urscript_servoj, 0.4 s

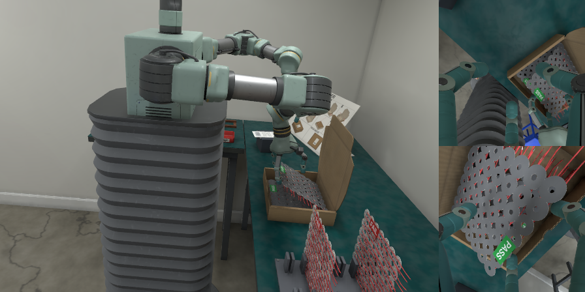R joints 88 -5 -116 96 -134 82 87, 435 97 117, 24 0 -97, -97 2 -24, 103, tips 0 -58 146, 54 32 147, -50 29 147. L joints 96 61 -99 118 -124 101 16, 442 311 250, 7 0 -100, 98 -18 7, 69, tips 0 43 147, 37 -21 147, -37 -21 147. Torso joints 469. Base. Camera 196 -945 661, -1 91 -41, 100 4 7
servoj([1.5335, -0.0911, -2.0178, 1.6784, -2.3304, 1.4230, 1.5166]) # right
rq_move(70) # right
set_thumb([0.000, -0.058, 0.146]) # right
set_index([0.054, 0.032, 0.147]) # right
set_middle([-0.050, 0.029, 0.147]) # right
servoj([1.6674, 1.0635, -1.7203, 2.0555, -2.1660, 1.7543, 0.2729]) # left
rq_move(130) # left
set_thumb([0.000, 0.043, 0.147]) # left
set_index([0.037, -0.021, 0.147]) # left
set_middle([-0.037, -0.021, 0.147]) # left
set_torso([0.469])
set_base([0.000, 0.000, 0.0000])

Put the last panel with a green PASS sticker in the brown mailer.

servoj([1.4666, -0.0910, -2.0161, 1.6015, -2.2674, 1.3907, 1.4402]) # right
rq_move(72) # right
set_thumb([0.000, -0.057, 0.146]) # right
set_index([0.053, 0.031, 0.147]) # right
set_middle([-0.050, 0.029, 0.146]) # right
set_thumb([0.000, 0.043, 0.146]) # left
set_base([0.000, 0.000, 0.0002])
